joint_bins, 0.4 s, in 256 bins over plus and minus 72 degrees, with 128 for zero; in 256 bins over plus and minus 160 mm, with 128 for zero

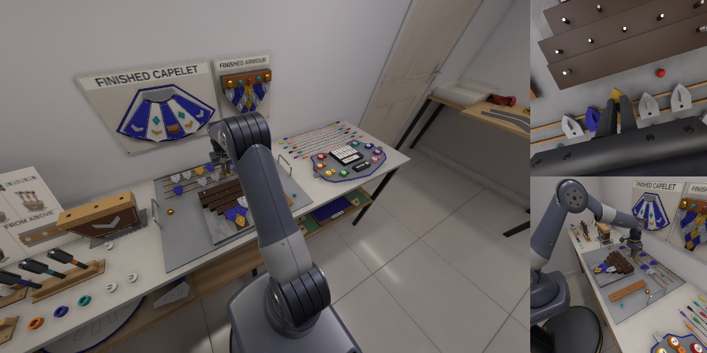R joints 2 51 60 1 69 -1, 629 -14 84, 0 1 -100, 1 100 1, 8. Torso joints 468. Base. Camera 13 115 675, 61 -33 -72, -48 -88 0

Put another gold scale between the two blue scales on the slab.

125 106 163 128 116 131 15 128 128 128 128
